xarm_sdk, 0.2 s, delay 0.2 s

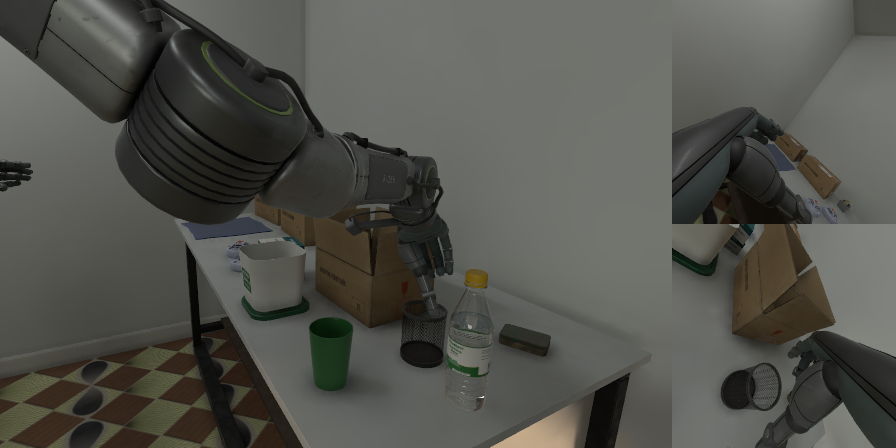R 606 -724 137, 5 -34 -94, 99 17 -1, 100, tips 18 -20 144, 19 130 145, 6 64 111, -14 64 115, -31 75 122. L 662 363 291, 55 -82 -17, -82 -50 -29, 114, tips 18 13 147, 25 -124 148, 5 -124 149, -15 -125 145, -33 -123 122. Camera -63 -742 407, 94 27 -22, 28 -96 2
right.set_servo_cartesian([606.3, -724.0, 136.8, -179.4, 20.1, 99.8])
right.set_gripper_position(741)
right.move_thumb(17.6, -20.1, 143.9)
right.move_index(19.3, 130.5, 145.2)
right.move_middle(5.9, 63.9, 111.4)
right.move_ring(-14.4, 64.5, 115.1)
right.move_little(-30.8, 74.6, 121.7)
left.set_servo_cartesian([662.5, 363.5, 291.3, -120.2, -70.6, -117.0])
left.set_gripper_position(850)
left.move_thumb(17.9, 12.6, 147.0)
left.move_index(25.1, -124.1, 148.4)
left.move_middle(4.7, -124.5, 149.1)
left.move_ring(-14.9, -125.3, 144.7)
left.move_little(-33.4, -123.0, 122.4)

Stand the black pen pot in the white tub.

right.set_servo_cartesian([606.5, -724.0, 136.0, -179.5, 20.1, 99.8])
right.set_gripper_position(614)
right.move_thumb(17.6, -13.2, 147.3)
right.move_index(18.4, 122.6, 148.8)
right.move_middle(7.5, 52.1, 88.3)
right.move_ring(-12.4, 48.0, 79.9)
right.move_little(-25.6, 46.4, 71.9)
left.set_servo_cartesian([662.5, 363.4, 291.3, -119.9, -70.7, -117.3])
